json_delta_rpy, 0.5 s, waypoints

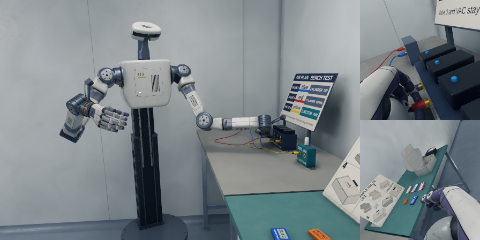R 587 -223 294, 22 93 -30, 97 -24 -3, 96, tips 15 -12 123, 21 106 124, 4 106 125, -13 107 122, -28 104 102. L 361 667 41, -11 48 -87, 89 -35 -31, 1, tips 16 -35 105, 18 -57 108, 7 -45 62, -10 -43 56, -22 -41 51. Base. Camera 1539 -366 442, -92 35 -18, 36 93 -4

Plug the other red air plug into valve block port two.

{"right": {"position": {"x": 1.3, "y": 2.9, "z": -0.1}, "rotation": {"roll": -0.2, "pitch": 0.1, "yaw": 0.0}}, "left": {"position": {"x": -1.5, "y": -1.5, "z": 0.0}, "rotation": {"roll": -0.1, "pitch": 0.1, "yaw": -0.2}, "grip": 0.00, "thumb": {"thumb_x": 2.7, "thumb_y": -11.1, "thumb_z": -6.0}, "index": {"index_x": 2.6, "index_y": 12.0, "index_z": -7.4}, "middle": {"middle_x": 0.0, "middle_y": -1.0, "middle_z": -1.0}, "ring": {"ring_x": -0.1, "ring_y": -0.1, "ring_z": -0.2}, "little": {"little_x": 0.0, "little_y": -1.0, "little_z": -1.0}}}
